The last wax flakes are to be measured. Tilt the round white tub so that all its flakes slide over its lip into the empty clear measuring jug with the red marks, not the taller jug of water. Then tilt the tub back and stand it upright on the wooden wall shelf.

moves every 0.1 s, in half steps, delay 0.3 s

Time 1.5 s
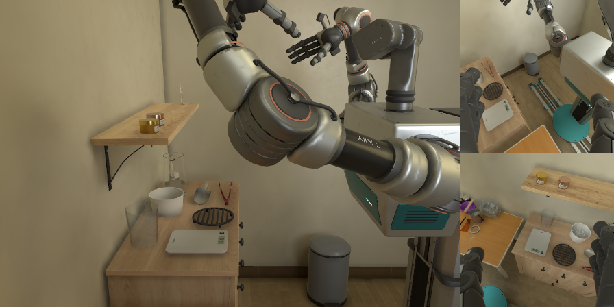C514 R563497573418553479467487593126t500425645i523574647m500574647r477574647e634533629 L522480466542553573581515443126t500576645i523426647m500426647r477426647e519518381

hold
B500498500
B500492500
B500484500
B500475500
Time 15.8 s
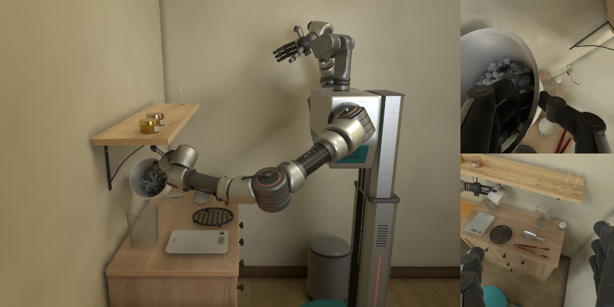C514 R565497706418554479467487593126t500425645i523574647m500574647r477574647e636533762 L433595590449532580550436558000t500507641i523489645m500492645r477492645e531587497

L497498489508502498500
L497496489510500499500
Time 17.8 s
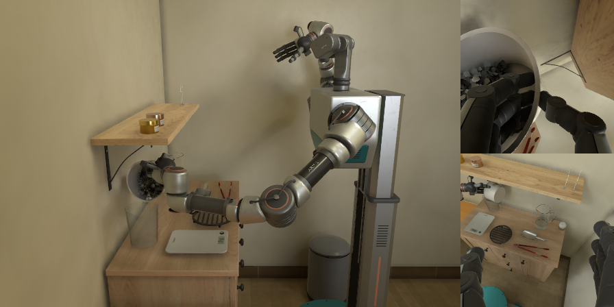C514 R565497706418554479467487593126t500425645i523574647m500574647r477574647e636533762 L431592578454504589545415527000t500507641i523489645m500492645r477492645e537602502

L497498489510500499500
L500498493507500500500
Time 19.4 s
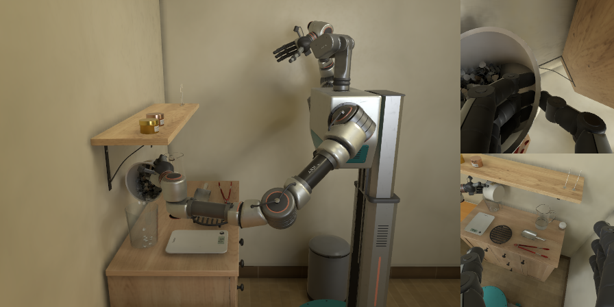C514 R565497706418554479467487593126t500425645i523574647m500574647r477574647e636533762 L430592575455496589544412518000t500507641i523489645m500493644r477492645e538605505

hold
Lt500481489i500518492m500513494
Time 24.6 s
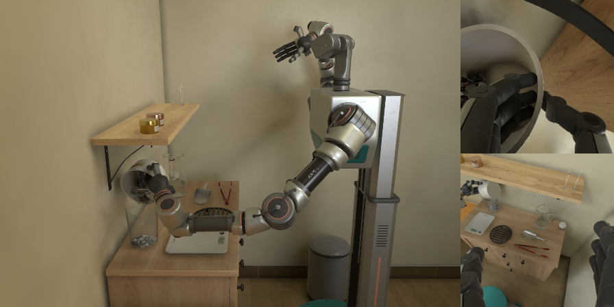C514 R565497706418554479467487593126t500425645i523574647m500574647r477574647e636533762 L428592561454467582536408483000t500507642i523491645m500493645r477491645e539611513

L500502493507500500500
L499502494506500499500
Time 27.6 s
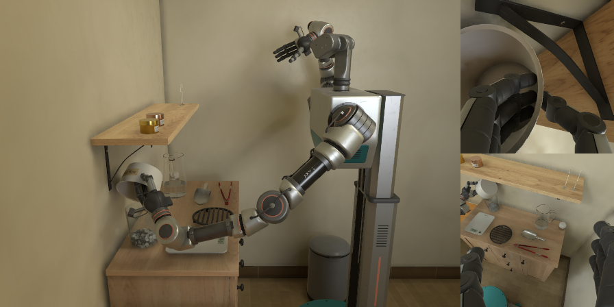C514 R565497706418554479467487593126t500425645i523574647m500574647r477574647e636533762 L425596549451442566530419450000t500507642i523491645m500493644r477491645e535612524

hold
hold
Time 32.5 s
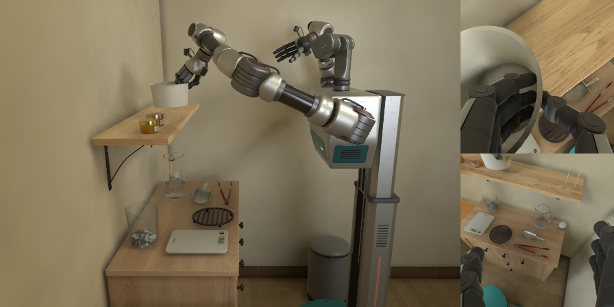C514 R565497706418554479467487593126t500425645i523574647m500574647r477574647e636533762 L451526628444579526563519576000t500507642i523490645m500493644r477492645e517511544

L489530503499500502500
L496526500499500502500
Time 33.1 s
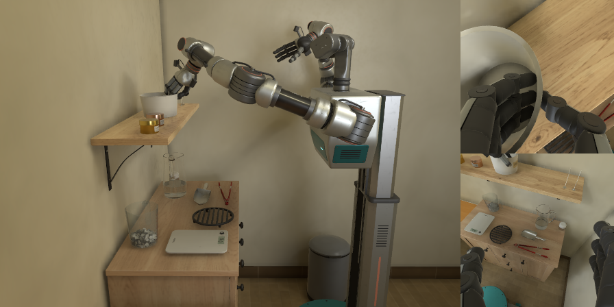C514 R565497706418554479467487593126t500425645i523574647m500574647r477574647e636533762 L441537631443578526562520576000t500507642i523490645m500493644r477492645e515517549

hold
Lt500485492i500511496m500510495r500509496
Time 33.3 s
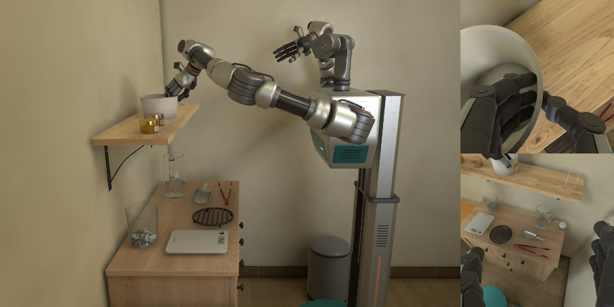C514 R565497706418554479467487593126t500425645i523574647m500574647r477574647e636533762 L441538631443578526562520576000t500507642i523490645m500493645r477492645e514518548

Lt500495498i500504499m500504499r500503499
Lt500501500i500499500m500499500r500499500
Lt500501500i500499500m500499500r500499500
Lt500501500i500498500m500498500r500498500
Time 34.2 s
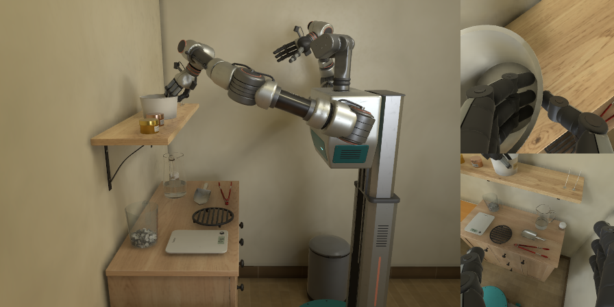C514 R565497706418554479467487593126t500425645i523574647m500574647r477574647e636533762 L441538631443578526562520576002t500510642i523488646m500490645r477489646e514518548

L500496500t500505502i500497501m500495502r500497501
L502476501t500510501i500492500m500491501r500493500
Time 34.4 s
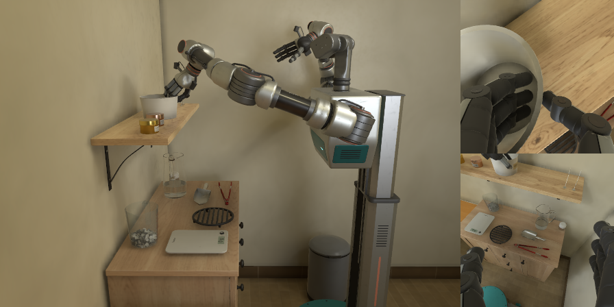C514 R565497706418554479467487593126t500425645i523574647m500574647r477574647e636533762 L441538631443578526562520576011t500515643i523484646m500486645r477484646e514518548

L505450503t500514500i500487500m500486500r500488500
L516426501t500518500i500483500m500483500r500483500
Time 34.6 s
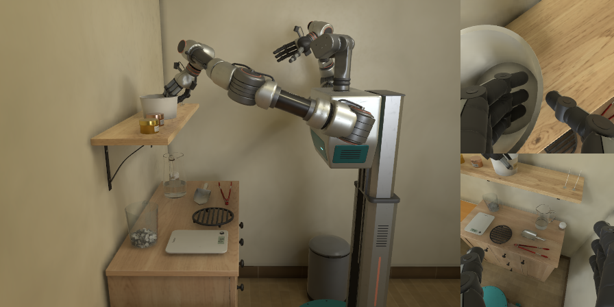C514 R565497706418554479467487593126t500425645i523574647m500574647r477574647e636533762 L441538631443578526562520576021t500520644i523480646m500481646r477479646e514518548

L529416495t500519500i500481500m500481500r500482500
L552424481t500520500i500481500m500481500r500481500
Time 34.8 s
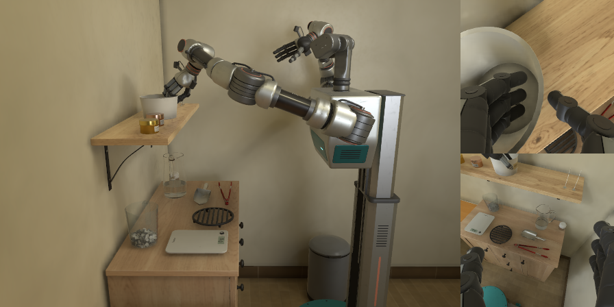C514 R565497706418554479467487593126t500425645i523574647m500574647r477574647e636533762 L441536631443578526562520576028t500523645i523478647m500478647r477477647e515517549

L572440465t500520500i500481500m500481500r500481500
L585458454t500520500i500481500m500481500r500481500
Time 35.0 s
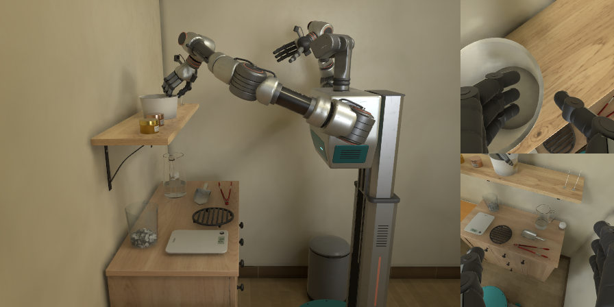C514 R565497706418554479467487593126t500425645i523574647m500574647r477574647e636533762 L442529631443578526562520576046t500532645i523469647m500468647r477468647e516513551

L592476451t500518500i500483500m500481500r500483500
L593490452t500522499i500486500m500482499r500486500
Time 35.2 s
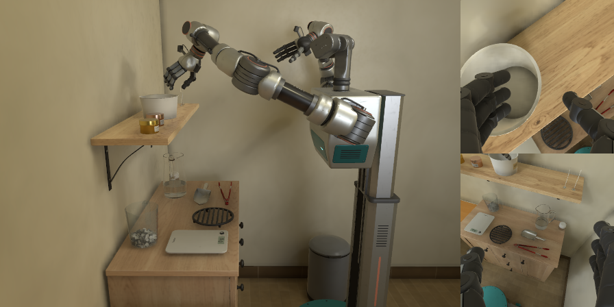C514 R565497706418553479467487593126t500425645i523574647m500574647r477574647e636533762 L448520630443578526562520576069t500543645i523457647m500457647r477457647e518509549

L591496456t500514500i500486499m500490500r500486499
L578500466m500493499
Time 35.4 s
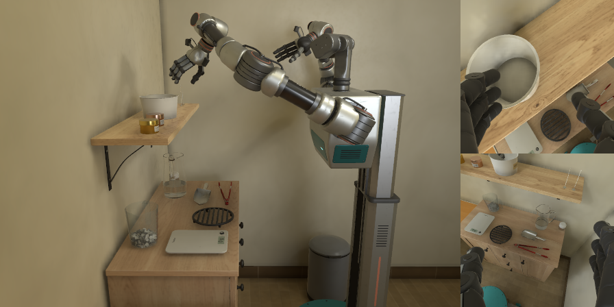C514 R565497706418553479467487593126t500425645i523574647m500574647r477574647e636533762 L457515625443578526562520576092t500554645i523445647m500445647r477445647e520505541

L558502475t500504500m500497500
L530502486i500499500r500499500
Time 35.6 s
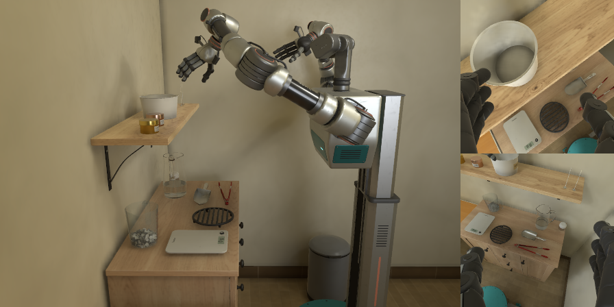C514 R565497706418553479467487593126t500425645i523574647m500574647r477574647e636533762 L467513620442577526562520576115t500566646i523435647m500433647r477435647e522504533

hold
L500502500
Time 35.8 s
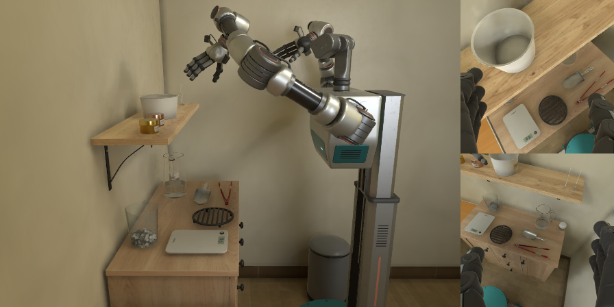C514 R565497706418553478467487593126t500425645i523574647m500574647r477574647e636533762 L476513616442577526562520576126t500573645i523427646m500428647r477427646e524503526

hold
L502500501
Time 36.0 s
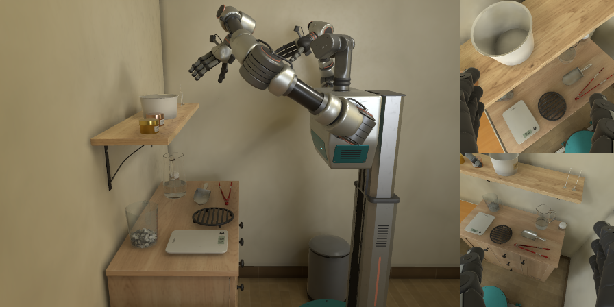C514 R565497706418553479467487593126t500425645i523574647m500574647r477574647e636533762 L480513614443578526562520576126t500575645i523426646m500426647r477426646e524503524

hold
hold
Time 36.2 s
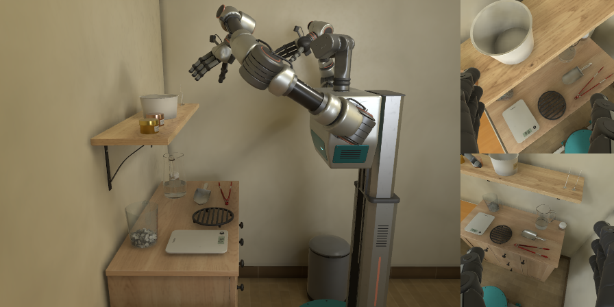C514 R565497706418554479467487593126t500425645i523574647m500574647r477574647e636533762 L480513614443578526562520576126t500576645i523426646m500426647r477426646e524503524

hold
hold
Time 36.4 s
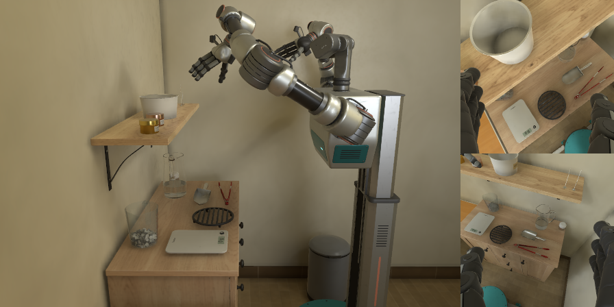C514 R565497706418554479467487593126t500425645i523574647m500574647r477574647e636533762 L480513614443578526562520576126t500576645i523426646m500426647r477426646e524503524

hold
hold
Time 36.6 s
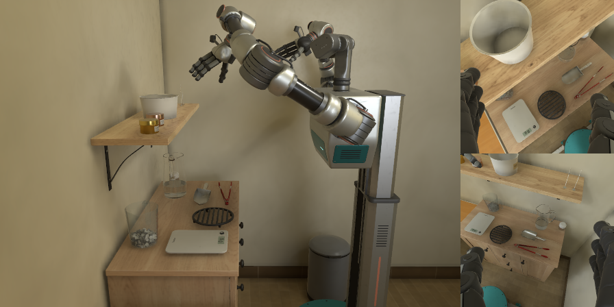C514 R565497706418553479467487593126t500425645i523574647m500574647r477574647e636533762 L480513614443578526562520576126t500576645i523426646m500426647r477426646e524503524

hold
hold
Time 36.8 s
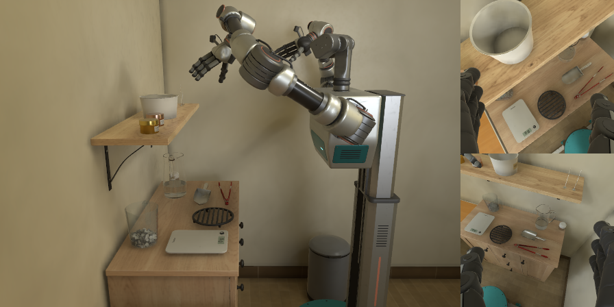C514 R565497706418554479467487593126t500425645i523574647m500574647r477574647e636533762 L480513614443578526562520576126t500576645i523426646m500426647r477426646e524503524

hold
hold
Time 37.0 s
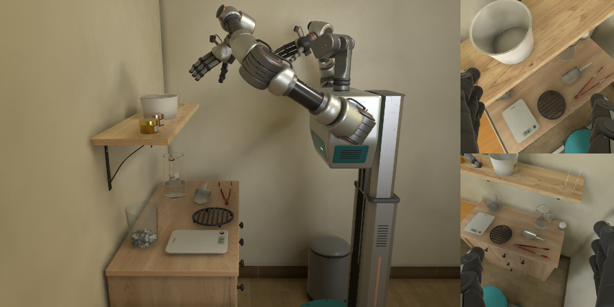C514 R565497706418554479467487593126t500425645i523574647m500574647r477574647e636533762 L480513614443578526562520576126t500576645i523426646m500426647r477426646e524503524

hold
hold
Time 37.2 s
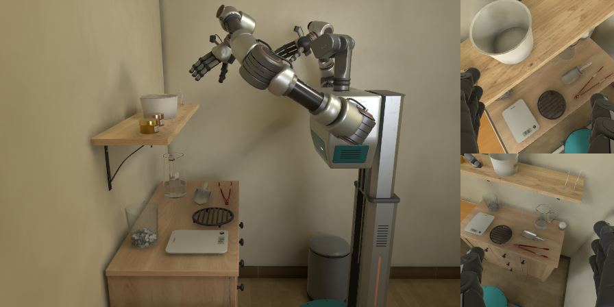C514 R565497706418554479467487593126t500425645i523574647m500574647r477574647e636533762 L480513614443578526562520576126t500576645i523426646m500426647r477426646e524503524

done
